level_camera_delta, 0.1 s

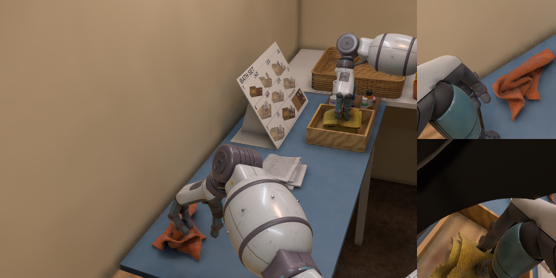R 443 810 1497, 0 100 0, -43 0 -90, 8, tips 22 36 154, 34 64 155, 6 66 155. L -80 753 854, 0 100 -1, 92 0 -40, 52, tips 21 -22 153, 30 -94 155, 6 -94 155. Camera 1693, -4 50 86, 100 8 0

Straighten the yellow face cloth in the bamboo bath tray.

R499509500500500500492t502530491i495483493m501491496 L500500500500500500501t500500500i500500500m500500500
